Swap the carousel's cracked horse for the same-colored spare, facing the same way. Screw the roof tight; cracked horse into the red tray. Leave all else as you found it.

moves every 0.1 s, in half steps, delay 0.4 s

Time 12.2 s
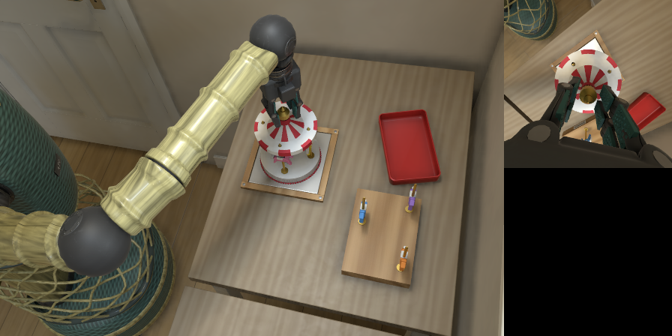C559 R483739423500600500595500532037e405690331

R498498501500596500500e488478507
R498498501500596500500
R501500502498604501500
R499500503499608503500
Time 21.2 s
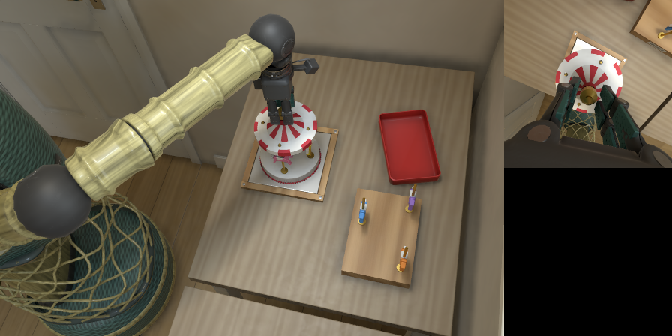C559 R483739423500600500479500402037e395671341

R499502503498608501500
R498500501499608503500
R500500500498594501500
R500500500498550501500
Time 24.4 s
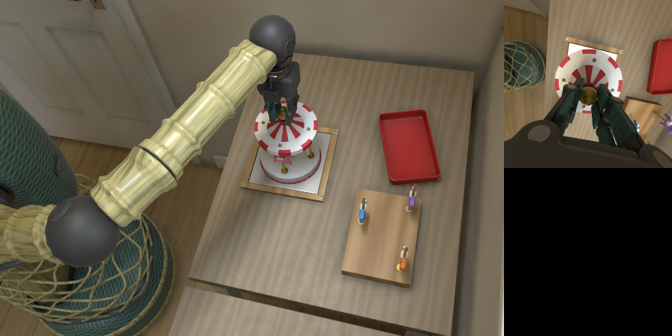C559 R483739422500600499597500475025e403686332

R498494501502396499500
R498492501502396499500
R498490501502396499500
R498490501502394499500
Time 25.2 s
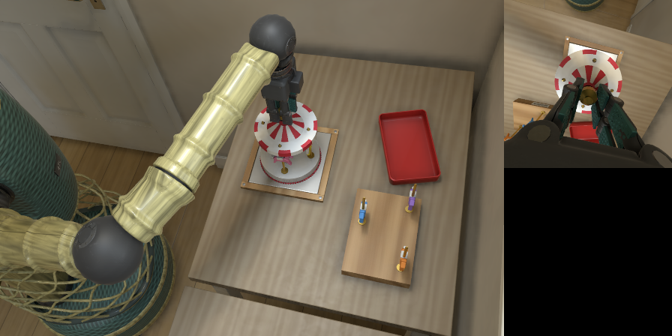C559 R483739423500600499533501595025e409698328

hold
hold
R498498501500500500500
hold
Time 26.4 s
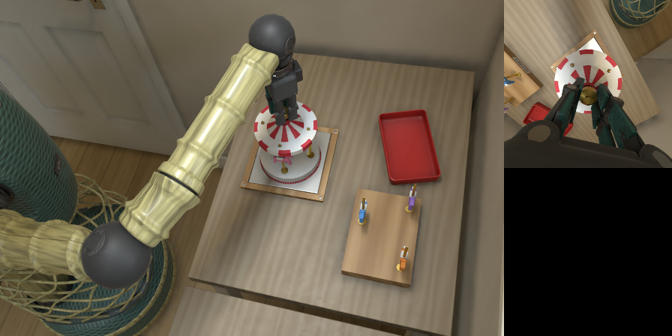C559 R483739423501600499463501593025e411702328

hold
hold
hold
R501500502501502502500
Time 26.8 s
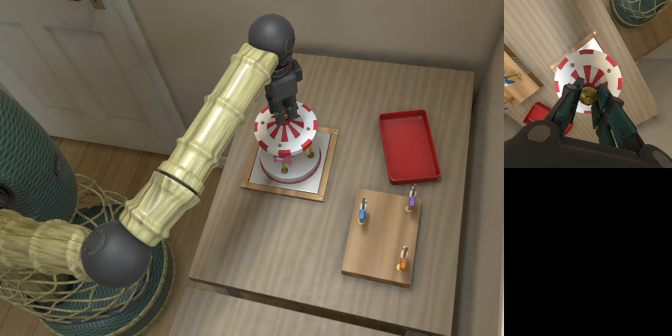C559 R483739423501600499463501593025e411702328

R498498501503532501500e486468502
R498494501501574502500
R498490501501598502500
R501498502498602501500
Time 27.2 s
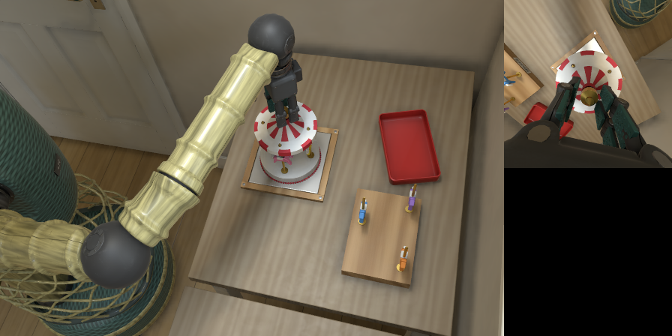C559 R483739423501600499463501593037e411702328

R500502500498604501500
R498500501498604501500
R499498503500604500500e482466510
R501500502500606500500
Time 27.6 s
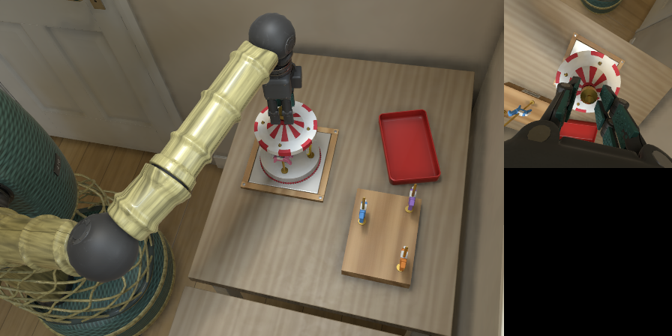C559 R483738423500600500519500598037e408695329

R500500500498606501500
R498500501499604503500
R499500503500602500500
R498500501498598501500
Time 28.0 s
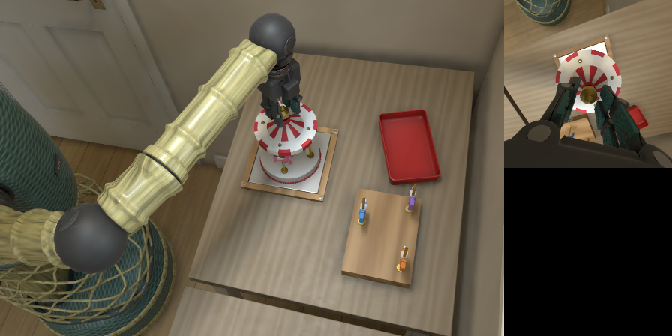C559 R483738423500600500583500556037e405689331

R498498501498594501500e491482508
R501498502498598501500
R501502502498606501500
R498500501498608501500
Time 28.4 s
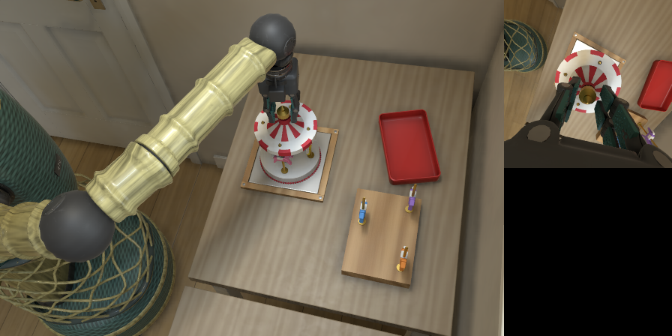C559 R483738423500600500600500490037e401682333

R498498501500610500500
R499500503500608500500
R499500503498608501500
R499500503498610501500
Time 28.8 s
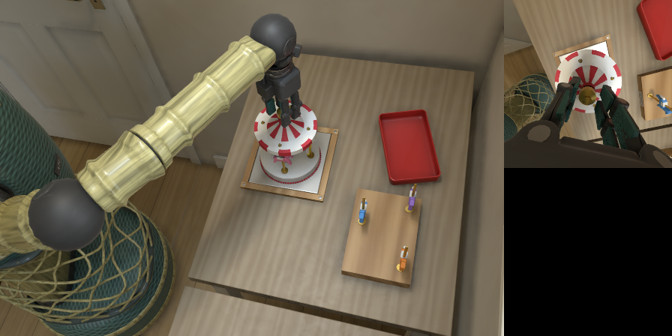C559 R483739423500600500558500418037e399677337

R499500503498612501500
R500500500499610503500e472462542
R500502500499608503500
R499500503498608501500
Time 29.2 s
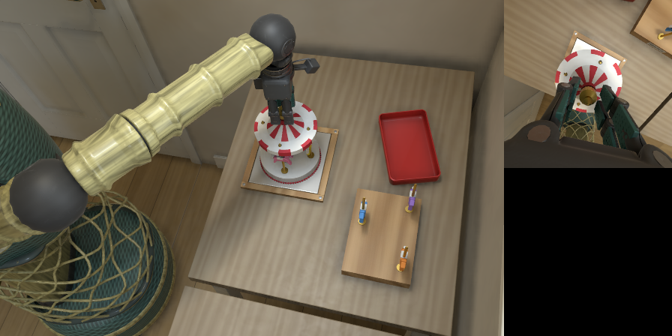C559 R483738423500600500479500402037e394670342

R498500501498610501500
R500500500498612501500
R501500502498608501500
R501500502498572501500
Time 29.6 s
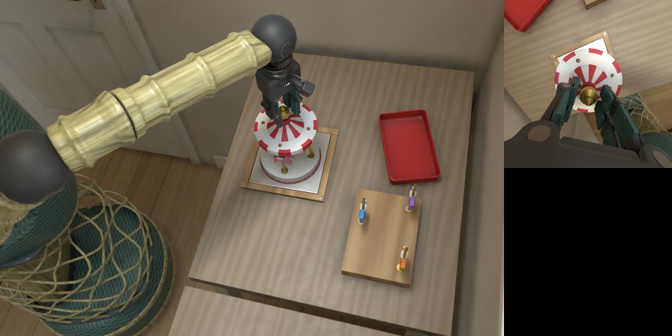C559 R483739423500600500414500449037e388662350

R498498501498526501500
hold
R500500500500500500463
hold
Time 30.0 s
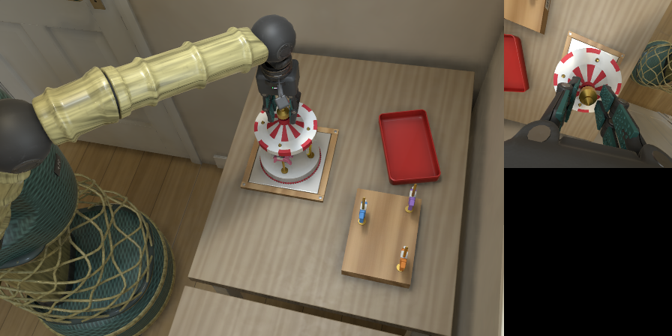C559 R483739423500600500404500527037e383655361

hold
hold
R500500500500496500500
R500500500500462500500
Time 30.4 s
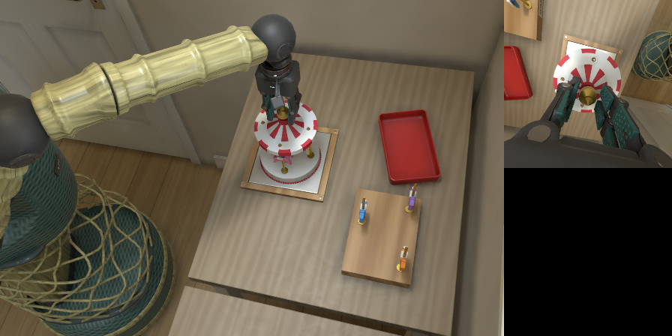C559 R483738422500600500405500532037e382654363

R500500500502418499500e520518461
R500500500502396499500e534538433
R500498500502390499500
R500498500504388498500
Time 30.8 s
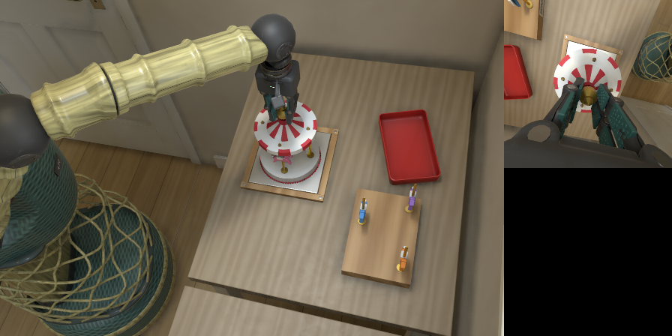C559 R483738422500600500404500527025e382654363

R500498500504390498500
R500498500504388498500
R500496500504392498500
R500496500504390498500
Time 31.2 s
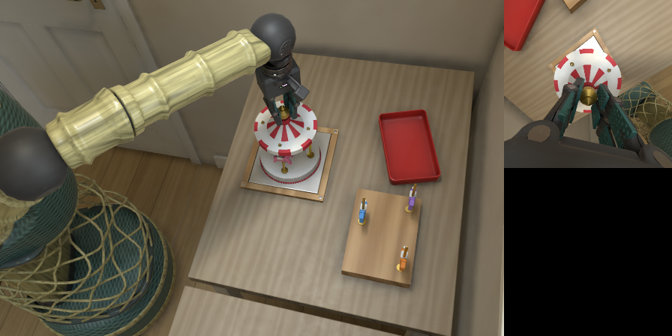C559 R483739423500600499412499453025e388661352

R500496500504390498500
R499496498504390498500
R499496498504390498500
R500496500504396498500
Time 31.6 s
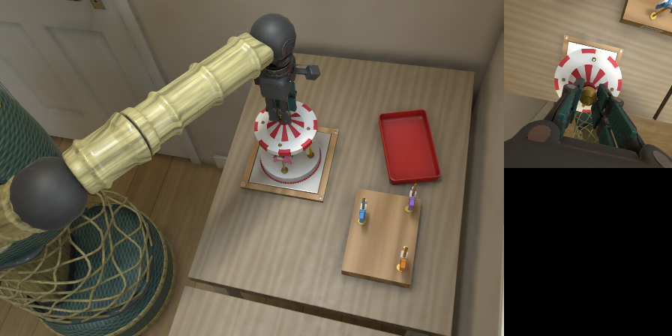C559 R483739423500600499475499403025e394669342

R500496500503404501500e510520487
R500496500503406501500
R498496501502400499500
R499496498502396499500
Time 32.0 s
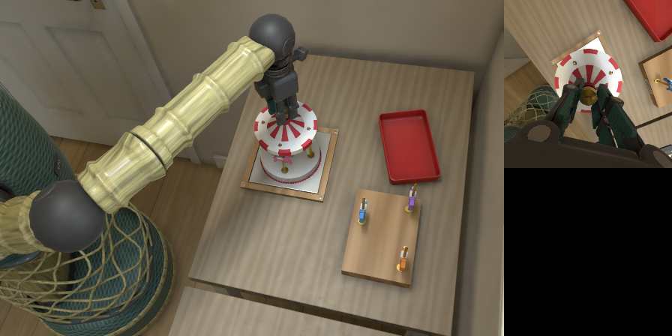C559 R483739423500600499555499417025e399678336

R499494498503396501500
R500496500502394499500
R500496500502396499500
R499494498502396499500
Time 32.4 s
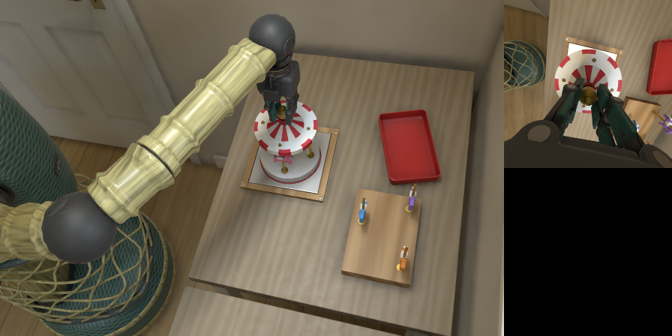C559 R483739423500600499597499475025e402683333

R499494498502394499500
R499492498502394499500
R500492500502396499500e510518498
R498492501502396499500
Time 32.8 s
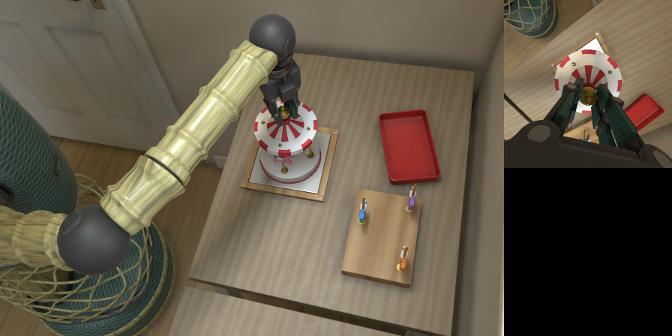C559 R483739423500600500586500552025e406690330

R496492502501394497500
R498492501502398499500
R498492501500432500500
R498492501500472500500
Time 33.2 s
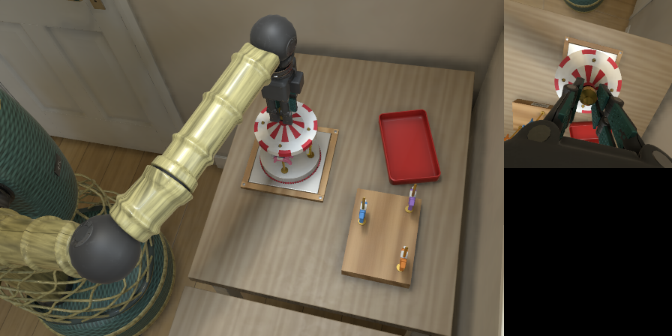C559 R483739422500600500533500594025e408696329

R498492501500494500500
hold
R498498501
hold
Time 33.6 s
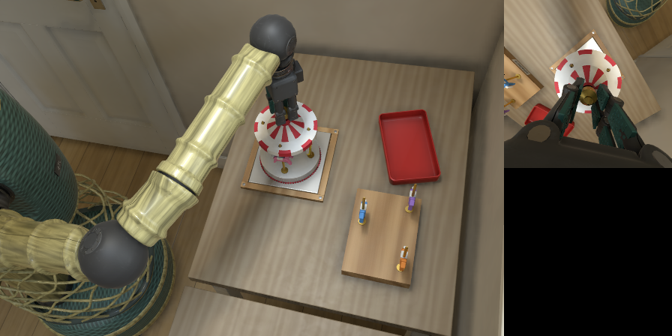C559 R483738423500600500466500594025e410700328

hold
hold
R498498501500500500500
hold
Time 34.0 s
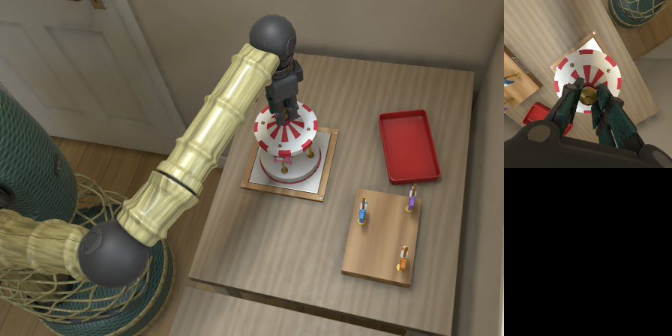C559 R483739423500600500463500593025e410700328

R500498500
hold
hold
R499498498500500500512
hold
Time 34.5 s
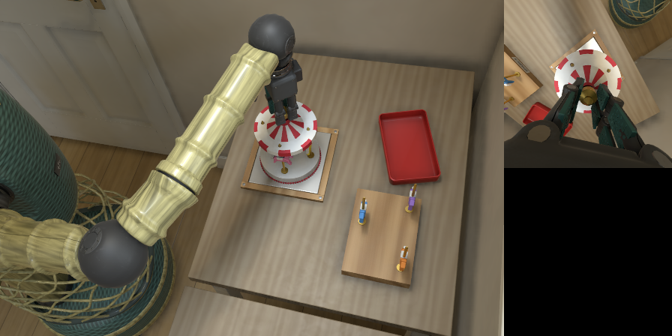C559 R483739423501600500463501593025e410700328

hold
hold
R501500502501520502500
R500496500501562502500
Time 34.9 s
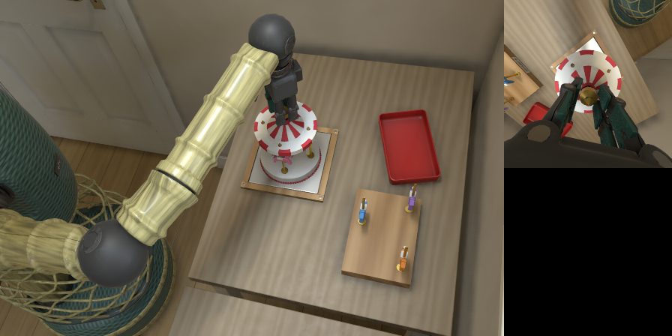C559 R483739423501600500463501593036e410700328

R500492500498594501500
R498494501498604501500
R497498503498604501500
R498500501498604501500
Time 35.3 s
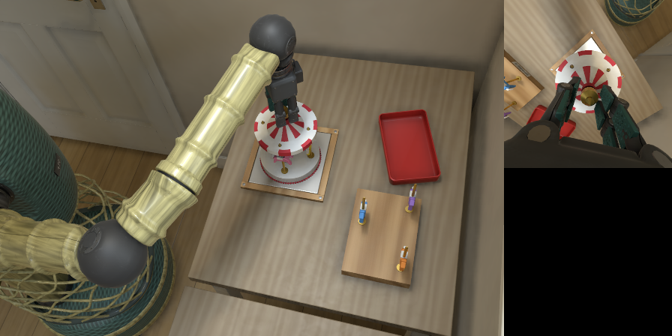C559 R483739423500600500468500595037e410700328

R500500500500604500500
R501500502500604500500
R498500501499606503500
R498500501499606503500
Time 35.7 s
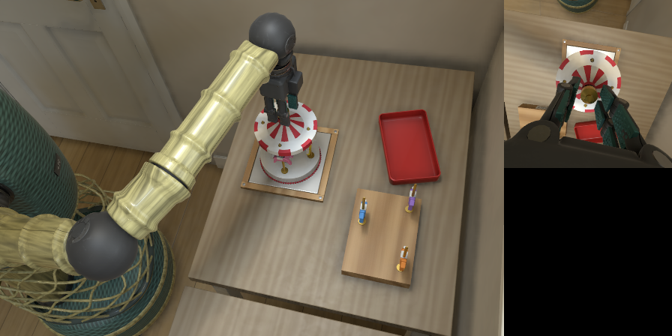C559 R483738423500600500550500587037e408694329

R499500503498604501500
R499500503498606501500
R499500503500606500500
R500498500498606501500
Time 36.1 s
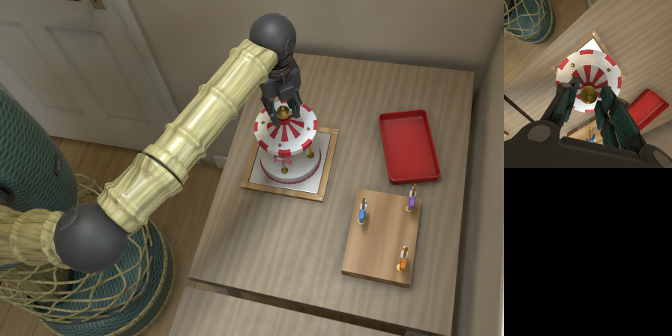C559 R483738423500600500597500525037e405689331

R500498500498608501500
R499500503498610501500
R499502503498610501500
R500500500498610501500
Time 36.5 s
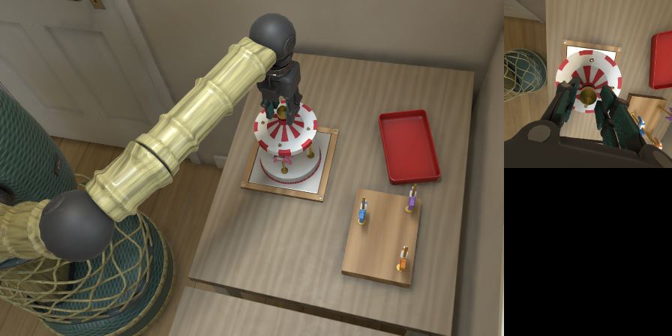C559 R483738423500600500586500449037e402682333

R500500500498610501500
R498498501498610501500
R499500503498610501500
R499500503498610501500e473460540
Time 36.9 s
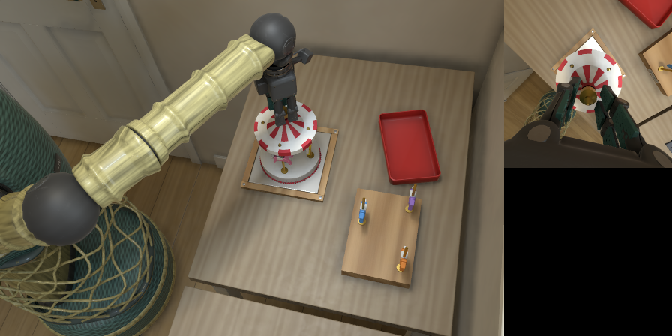C559 R483738423500600500530500405037e398675338

R501500502498610501500
R499500503498610501500
R498500501498610501500
R500500500498612501500
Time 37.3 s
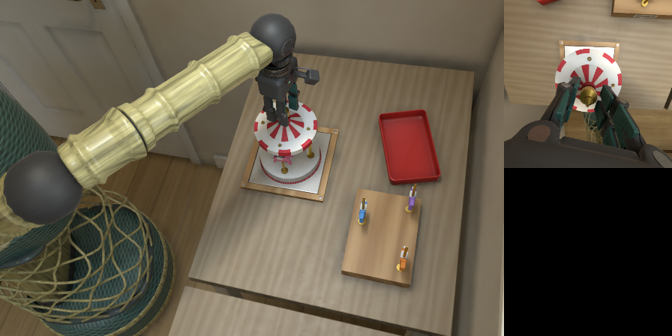C559 R483738423500600500441500419037e393667344

R499500503498606501500
R499500503498572501500
R500500500500530500500
hold
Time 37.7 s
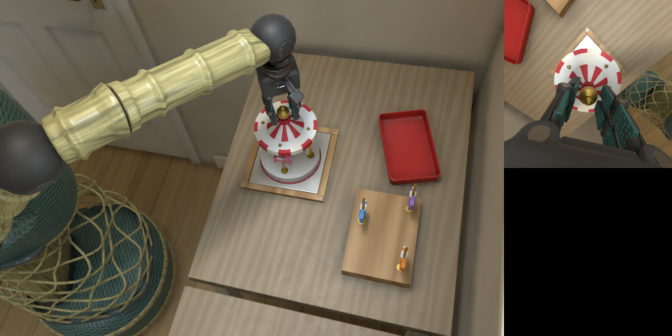C559 R483738422500600500401500489037e387659353

R499500498500500500463
R499500503
hold
R501498502500498500500
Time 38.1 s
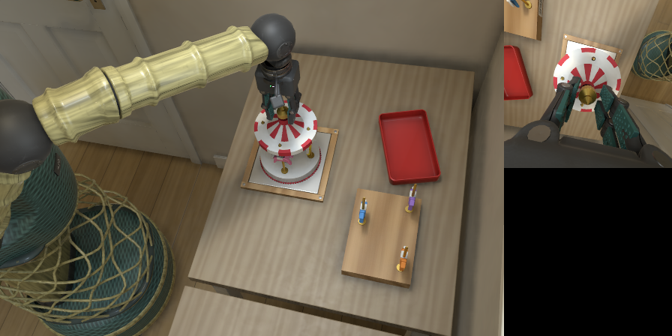C559 R483738423500600500405500532037e383655360

R501498502500496500500
R500498500500462500500e505506487
R498498501502418499500e522526456
R500498500502396499500e540548426
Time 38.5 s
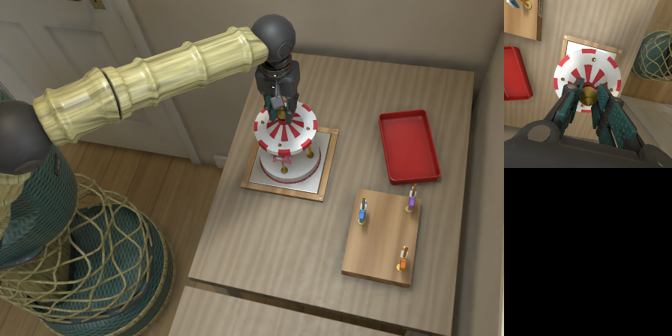C559 R483738422500600500405500532025e383655360

R499496498502390499500
R499496498504388498500
R500496500504390498500
R500496500504390498500
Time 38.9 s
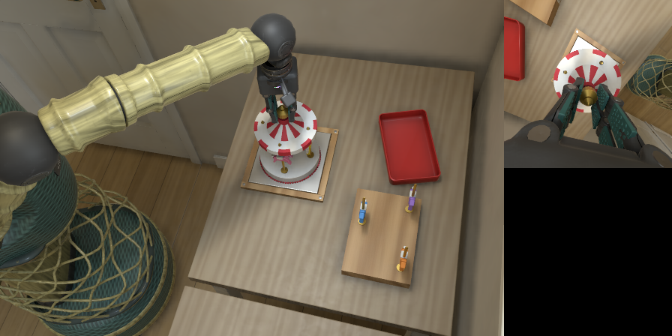C559 R483739423500600499400500493025e385658356

R500496500504390498500
R499494498503390497500
R499494498503390497500
R499494498502388499500
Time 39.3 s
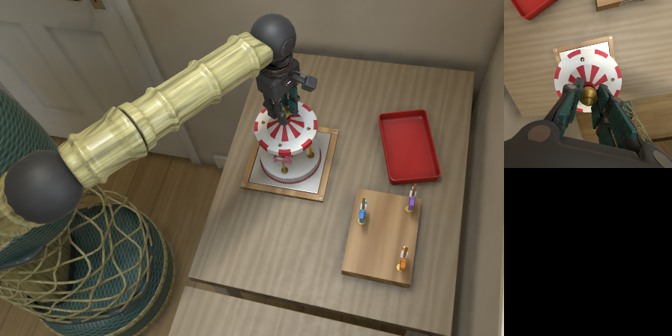C559 R483739423500600500431499428025e393667344

R500496500502390499500
R500496500504398498500e510518487
R500496500504404498500
R498496501504404498500
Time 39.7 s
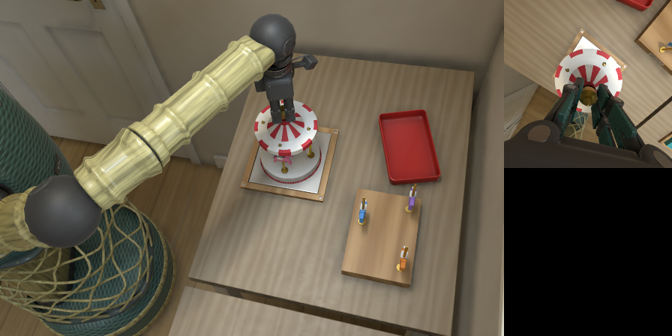C559 R483739423500600500506500400025e398676337

R500494500502402499500
R500494500502398499500
R500494500502394499500
R498494501502394499500
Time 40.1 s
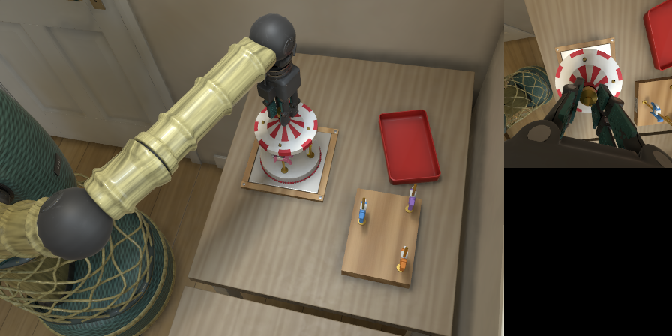C559 R483739423500600499581500441025e401681334

R497494499502394499500
R497494499503396501500
R499492498503396501500
R500492500502394499500
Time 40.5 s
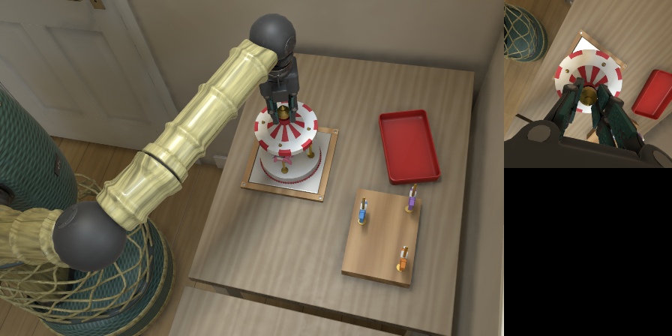C559 R483739423500600499599500515025e405688331

R499496498502394499500
R499500498500396500500
R500500500500396500500
R499500503500398500500
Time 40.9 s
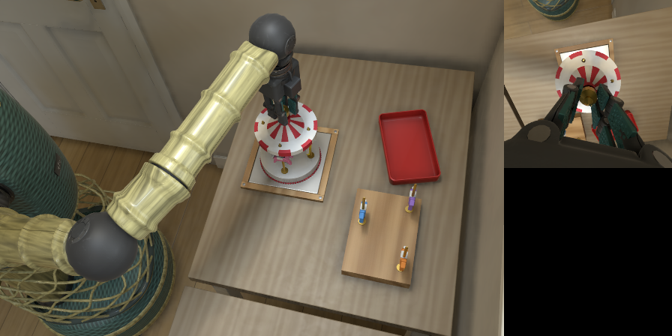C559 R483738423500600500559500581025e408694329

R499500503499430498500
R498502501500472500500
R498500501500494500500
hold
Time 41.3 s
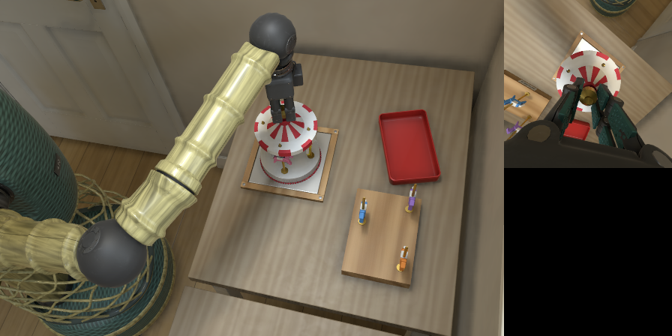C559 R483737422500600500485500599025e410700328

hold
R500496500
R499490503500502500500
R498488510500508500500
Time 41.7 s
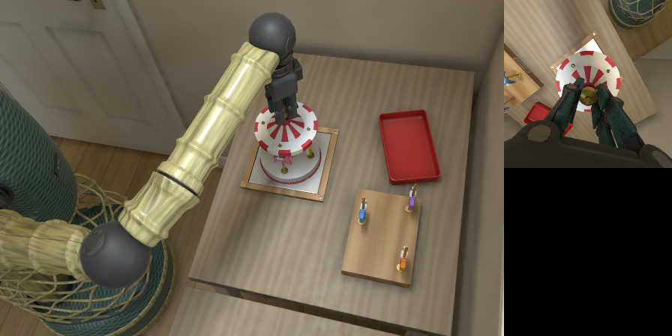C559 R483737423500600500463500593025e411702328

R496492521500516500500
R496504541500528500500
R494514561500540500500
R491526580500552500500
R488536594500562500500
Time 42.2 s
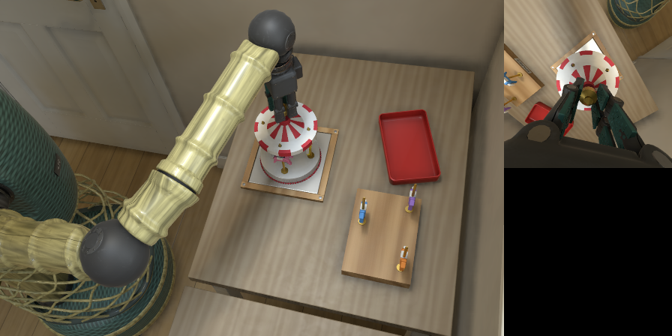C559 R482736423500600500465500594025e411701329

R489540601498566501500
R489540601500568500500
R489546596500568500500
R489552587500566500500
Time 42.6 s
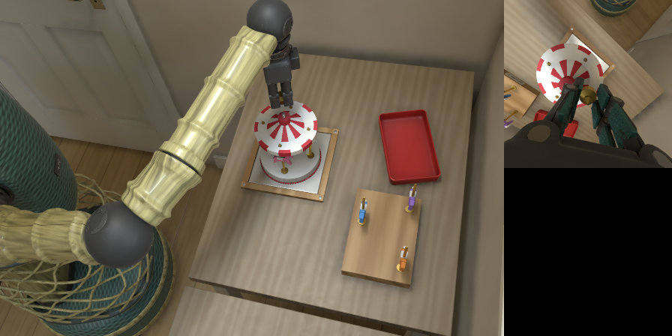C559 R481739436500600500494500600026e413699338

R492566577500566500500
R492574567500566500500
R490584559500566500500e507514547
R492588553500564500500e507516547
